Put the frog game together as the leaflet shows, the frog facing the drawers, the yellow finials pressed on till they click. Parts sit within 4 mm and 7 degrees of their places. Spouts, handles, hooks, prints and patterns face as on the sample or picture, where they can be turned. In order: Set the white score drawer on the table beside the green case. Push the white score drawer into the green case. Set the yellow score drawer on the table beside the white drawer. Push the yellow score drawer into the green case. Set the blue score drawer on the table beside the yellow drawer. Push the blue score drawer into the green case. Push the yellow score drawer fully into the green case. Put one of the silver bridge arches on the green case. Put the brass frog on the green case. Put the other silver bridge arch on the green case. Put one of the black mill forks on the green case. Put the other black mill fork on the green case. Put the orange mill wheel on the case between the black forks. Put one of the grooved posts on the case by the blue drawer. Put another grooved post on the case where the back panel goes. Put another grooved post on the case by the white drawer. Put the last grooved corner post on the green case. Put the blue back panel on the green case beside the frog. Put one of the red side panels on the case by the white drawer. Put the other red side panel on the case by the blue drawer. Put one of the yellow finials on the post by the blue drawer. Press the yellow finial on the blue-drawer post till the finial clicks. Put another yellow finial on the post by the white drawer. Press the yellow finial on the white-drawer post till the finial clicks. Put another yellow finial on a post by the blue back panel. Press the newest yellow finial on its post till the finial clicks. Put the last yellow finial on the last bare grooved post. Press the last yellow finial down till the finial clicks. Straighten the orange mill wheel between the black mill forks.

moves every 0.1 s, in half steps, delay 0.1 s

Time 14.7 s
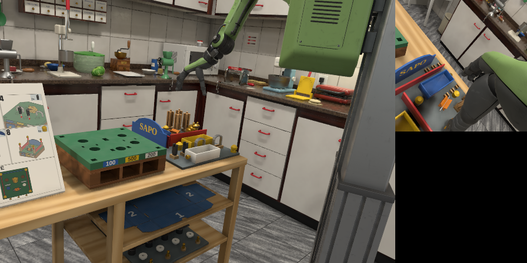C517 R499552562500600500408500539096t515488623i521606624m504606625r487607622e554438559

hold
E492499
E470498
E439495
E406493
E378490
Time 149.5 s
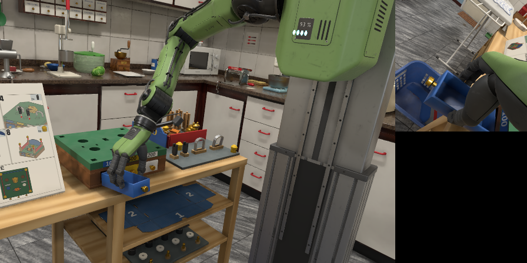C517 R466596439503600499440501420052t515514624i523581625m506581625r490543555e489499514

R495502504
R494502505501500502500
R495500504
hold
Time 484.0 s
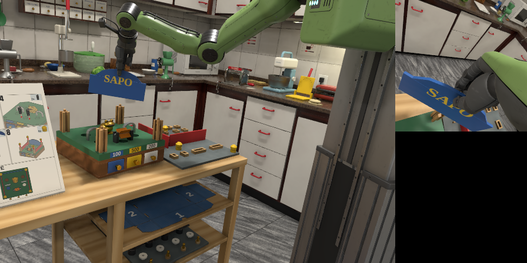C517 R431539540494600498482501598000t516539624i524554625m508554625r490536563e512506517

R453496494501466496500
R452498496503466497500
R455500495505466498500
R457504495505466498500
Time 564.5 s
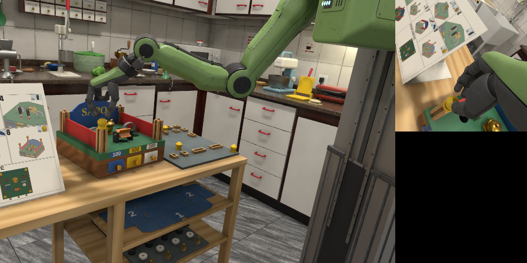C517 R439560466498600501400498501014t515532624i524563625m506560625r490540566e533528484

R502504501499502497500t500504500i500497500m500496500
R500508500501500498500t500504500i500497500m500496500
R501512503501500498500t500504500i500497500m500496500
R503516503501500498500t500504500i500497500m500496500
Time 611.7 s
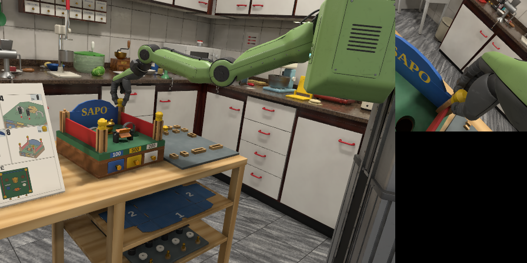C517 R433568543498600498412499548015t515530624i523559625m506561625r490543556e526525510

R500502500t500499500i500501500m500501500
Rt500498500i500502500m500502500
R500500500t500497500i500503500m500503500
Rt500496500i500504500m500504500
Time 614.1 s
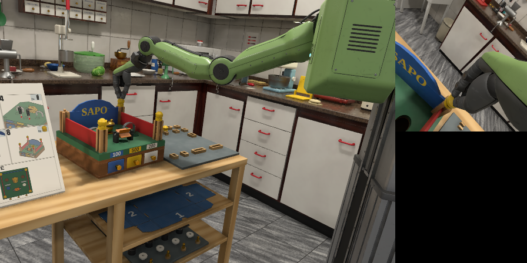C517 R434561543500600500411500545000t515540624i524551626m506549624r490540566e525523510

R500524500t501513495i498493497m500496498r500500497
R504532499498500497500t502518493i497491497m500494497
R504538499498500494500t501516494m499494498r500500497
R504544499t501509497i498495498m499496499r500500497
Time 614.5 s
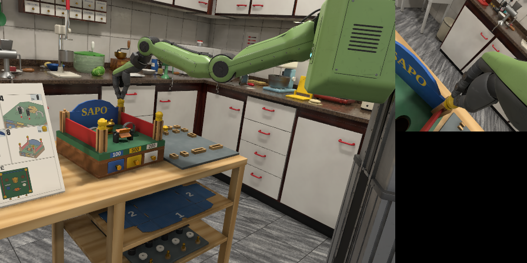C517 R434561543500600500411500545000t516542624i524550625m506548623r490540564e524522510

Rt500506498i499497498m500498500
Rr500501498
R506534501t501506498
R504522499498500497500i499496499r500501500
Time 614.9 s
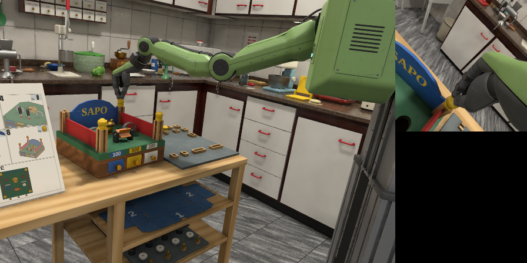C517 R433561543500600500411500545000t515542624i524551625m506547623r490540561e524521510

R502510499500500500500
R502500499
R502492499500500500500
R502486499t500507497m499499499
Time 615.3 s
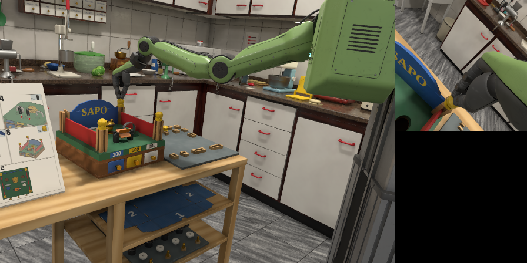C517 R434561543500600500411500545000t516541624i524550626m507548624r490541561e524522510

R502488499t500509497i499496498m499498498r500500499
R500494500t500510497i499495498m499497498
Rt501510497r500501498
Rt501511496i498494498m500496498
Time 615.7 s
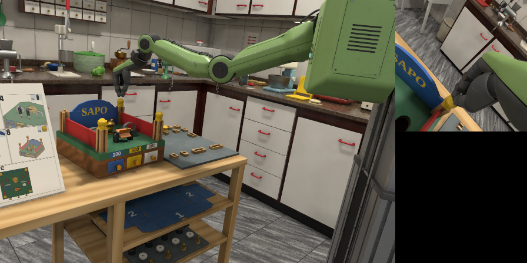C517 R434559543500600500411500545000t516542624i524550625m506548624r490541560e524522510

Rt501511496m500497498
Rt500505498i499502500m500496498
Rt499485503i500522504m498489483r500499501
Rt499469504i496542502m499488467r500499503
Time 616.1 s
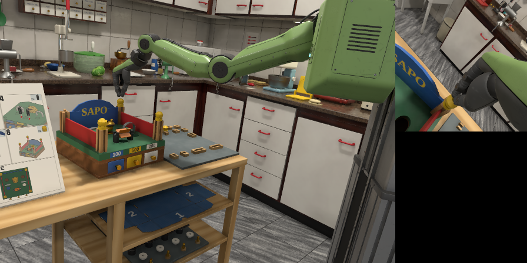C517 R434559543500600500411500545000t516542624i524552626m506548623r490542559e524522510

Rt497454500i493546498m500496457r500499505
Rt500461497i493532495r500499506
Rt501474495i495517495
Rm501502497
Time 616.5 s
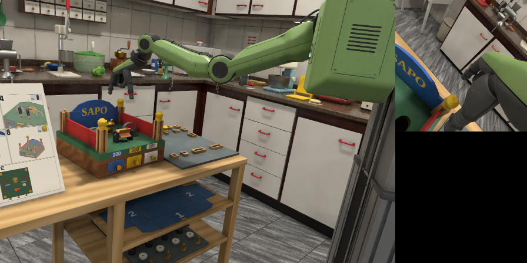C517 R434559543500600500411500545060t515496625i517601625m506541578r490540565e524522510

Rm500502497
Rm500502497
hold
R503498505500502500500t500513502i500486502
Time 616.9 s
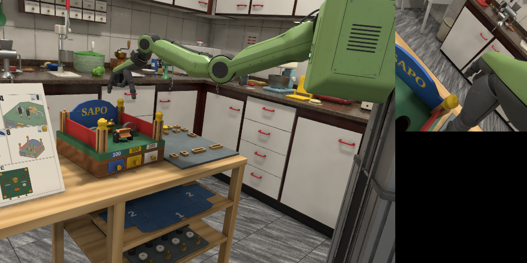C517 R434559543500600500411500545071t515488623i515606623m506543575r490540566e524522510

R511496512500506500500t500517502i500481502
R523508526500510500500t500515501
R534536539499514498500t500510500i500488500
R543558548499518498500t499511500i499488500
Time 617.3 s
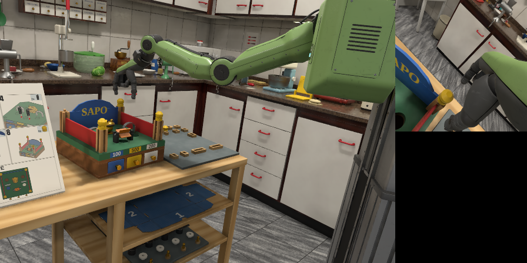C517 R437560547500600500413500550046t516505625i516587625m506544574r490540566e526524512

R549568554500520500500t499513500i499488500
R552568554501518502500t500511500i500495500
R555568552502518499500t500508500i500495500
R553562546502516499500t501501499i501494499m500500499
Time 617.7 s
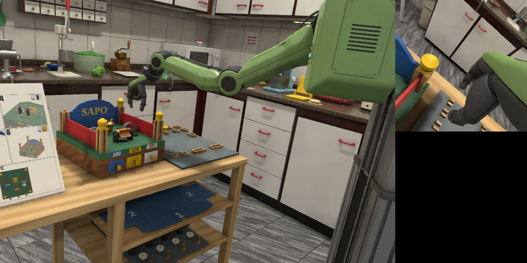C517 R448575558500600500421500561027t515518625i515576626m506544574r490540566e534532516

R550556541503514501500t500500499i500497500m501500500
R545550537503512501500t500503499i500497499m501500500
R539542529502510499500t501510499i501492499m500500498r500500498
R529528521502506499500t500500501i500499500m499500500r500500501
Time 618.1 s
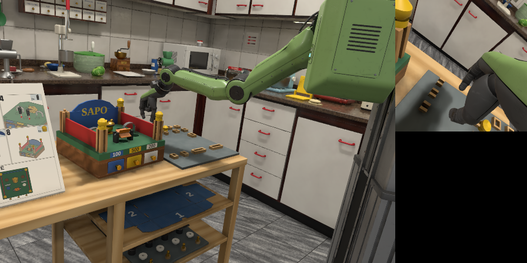C517 R458587567501600501428500569021t515521624i515571625m507543574r490540566e542539519

R514514510t500504500i500495500m499500499r500500499
Rt499496501i499505501m500500502r500500501
Rm500500501
Rt500497500
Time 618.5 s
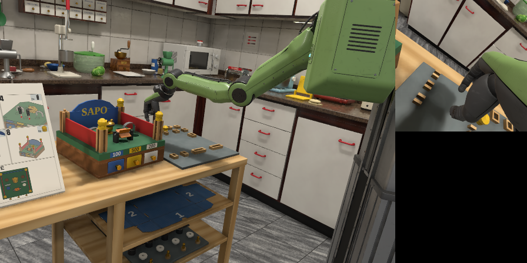C517 R461590569501600501429500570018t515523624i515570625m506543574r490540565e545540520

B501500496
B506500483
B512500465
R500502503500502500500 B516499455
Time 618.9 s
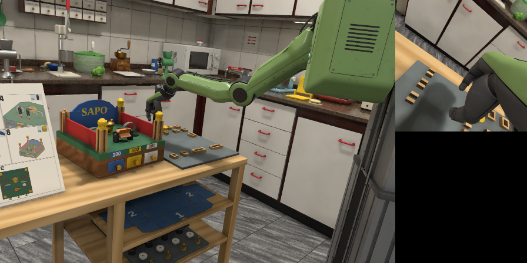C517 R464589573501600502431499573022t515521624i515572626m506543574r490540566e546540522

R501504504 B515499457
B510500472
R499498496
hold
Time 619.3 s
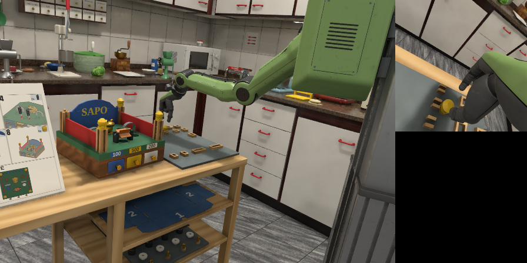C517 R474590590501600501440500580022t515521624i515572626m506543574r490540566e551541530

hold
R500500500500500500500
hold
hold
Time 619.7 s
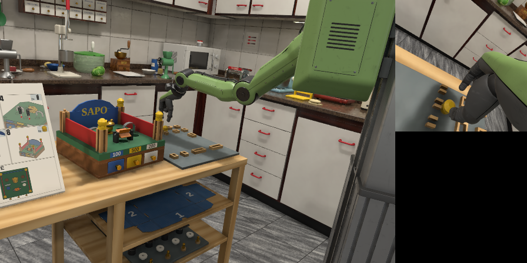C517 R474590589501600501439500580022t515521624i515572626m506543574r490540566e551541529

hold
R503520500
R506542503
R506548503499500501500
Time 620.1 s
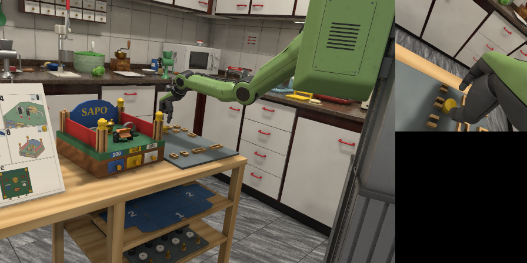C517 R474593589501600501439500580022t515521624i515572626m506543574r490540566e551541529

R501542501
R501532499
R501524499
R500514500
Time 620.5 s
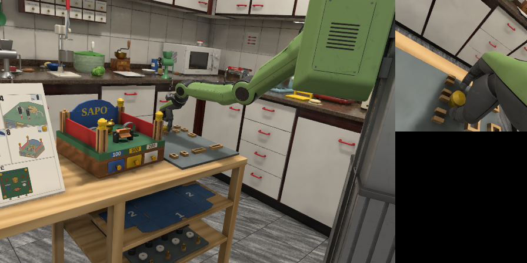C517 R475601589500600500439500580022t515521624i515572626m506543574r490540566e550540529

R499504501500500500500
hold
hold
Rt500504500i500495500
Rt500505500
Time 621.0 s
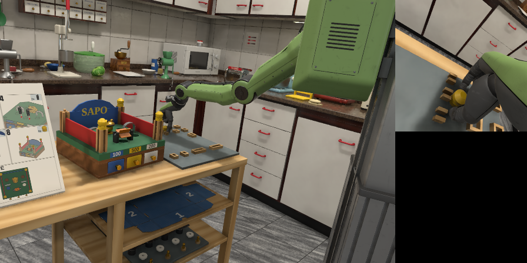C517 R475602589500600500439500579022t515521624i515572626m506543574r490540566e549540529

Ri500494500
Rt500504500i500494500
Rt500504500i500494500
Rt500504500i501494500
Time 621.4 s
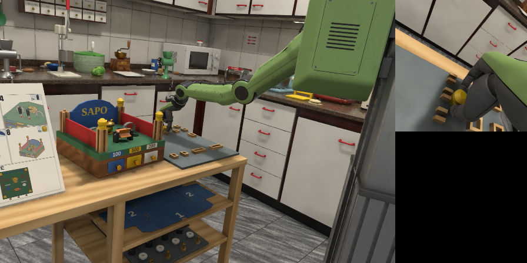C517 R475602589500600500439500579013t515526624i515566626m506543574r490540566e549540529

Rt500501500i500497499
Rt500507498i501492497m500500499r500500499
Rt501513496i502486495m500500497r500500497
Rt502518495i503484495
